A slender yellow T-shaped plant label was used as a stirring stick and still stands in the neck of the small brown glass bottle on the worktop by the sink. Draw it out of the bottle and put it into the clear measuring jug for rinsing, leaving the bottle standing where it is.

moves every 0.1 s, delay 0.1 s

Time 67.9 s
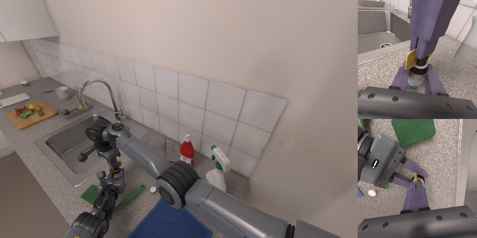C537 R428650359500600500417500556001e501600309 L428664363486534593599500515034e434601233

hold
hold
hold
hold
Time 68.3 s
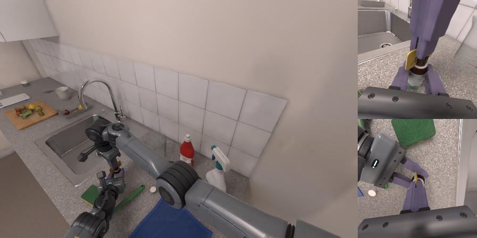C537 R428650359500600500417500556001e501600309 L428664363486534593599500515034e434601233

hold
hold
hold
hold
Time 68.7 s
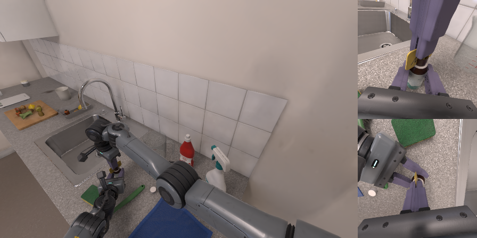C537 R428650359500600500417500556001e501600309 L428664363486534593599500515034e434601233

hold
hold
hold
hold
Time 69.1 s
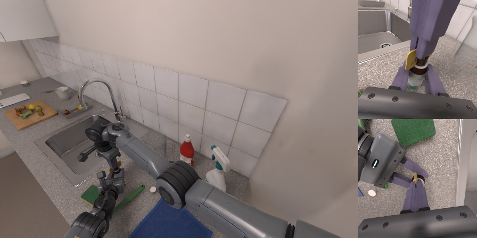C537 R428650359500600500417500556001e501600309 L428664363486534593599500515034e434601233

hold
hold
hold
hold
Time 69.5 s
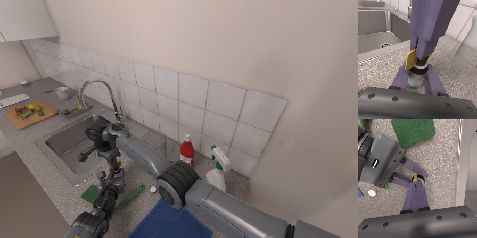C537 R428650359500600500417500556001e501600309 L428664363486534593599500515034e434601233

hold
hold
hold
hold
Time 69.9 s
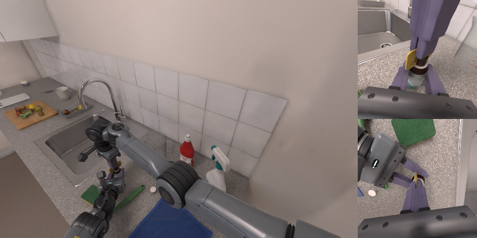C537 R428650359500600500417500556001e501600309 L428664363486534593599500515034e434601233

hold
hold
hold
hold
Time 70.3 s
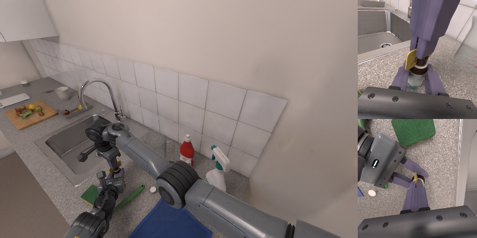C537 R428650359500600500417500556001e501600309 L428664363486534593599500515034e434601233

hold
hold
hold
hold
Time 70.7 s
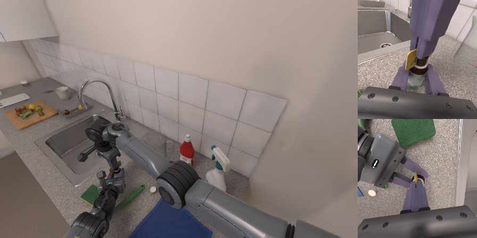C537 R428650359500600500417500556001e501600309 L428664363486534593599500515034e434601233

hold
hold
hold
hold
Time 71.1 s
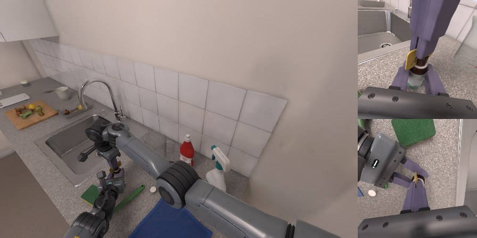C537 R428650359500600500417500556001e501600309 L428664363486534593599500515034e434601233

hold
hold
hold
hold
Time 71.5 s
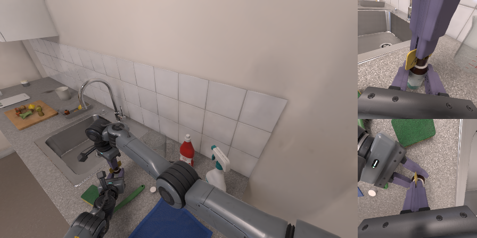C537 R428650359500600500417500556001e501600309 L428664363486534593599500515034e434601233

hold
hold
hold
hold
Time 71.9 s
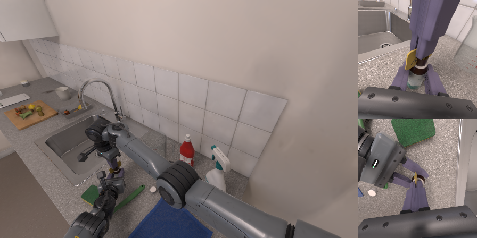C537 R428650359500600500417500556001e501600309 L428664363486534593599500515034e434601233

hold
hold
hold
hold
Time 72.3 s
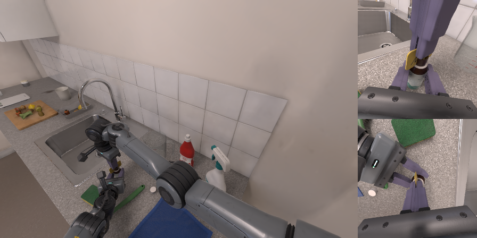C537 R428650359500600500417500556001e501600309 L428664363486534593599500515034e434601233

hold
hold
hold
hold
